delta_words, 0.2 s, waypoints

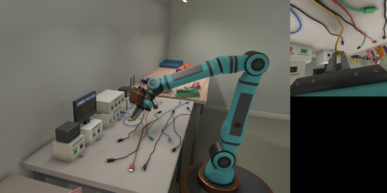R -47 497 1134, -53 70 -47, 66 0 -75, 14. Camera 602, 1 31 95, 100 -4 0

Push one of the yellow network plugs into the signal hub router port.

R right 3 down 9 away 60 cw 12 close 14
